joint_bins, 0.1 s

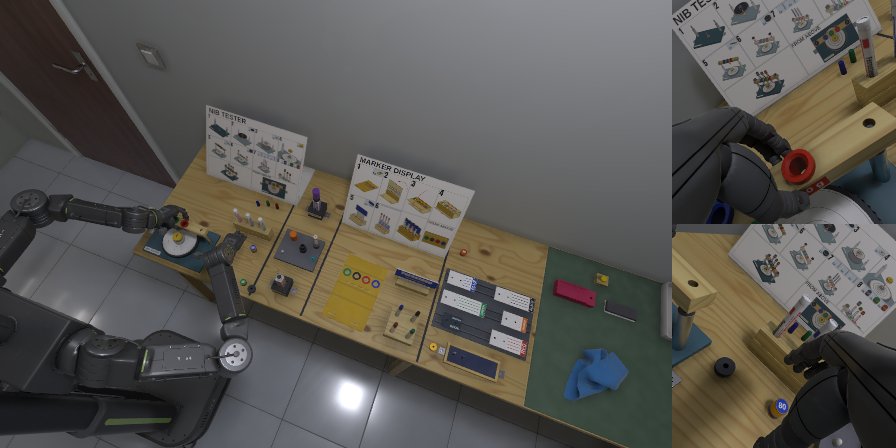R joints 37 59 -45 111 -130 60 -143, 524 -247 120, -1 11 -99, 99 16 1, 81, tips 13 -10 103, 18 89 104, 3 90 105, -11 90 102, -24 88 86. L joints 77 20 -96 96 39 -67 92, 550 -32 122, 1 -18 -98, -100 0 -1, 26, tips 13 -19 105, 19 -57 106, 5 -58 105, -9 -36 47, -18 -35 43. Torso joints 750. Base. Camera 165 -775 1382, 41 16 -90, 36 -93 0

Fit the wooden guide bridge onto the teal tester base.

128 128 128 128 128 128 128 255 128 128 128 128 128 128 128 128 128 128 128 128 128 128 128 127 128 128 127 127 129 128 36 127 128 128 129 127 128 128 128 128 128 128 128 128 128 128 128 128 128 128
